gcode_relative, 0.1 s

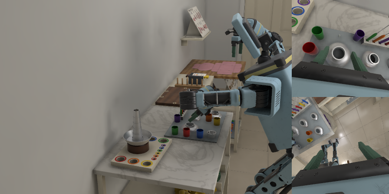R 386 -302 1196, 0 1 -100, 0 -100 -1, 110. L 474 160 884, 67 18 -72, 25 -97 -1, 70. Base. Camera -382 1779 1676, 56 -76 -34, -81 -58 -4

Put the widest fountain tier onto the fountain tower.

T2 G91 G1 X5.1 Y1.7 Z-10.1
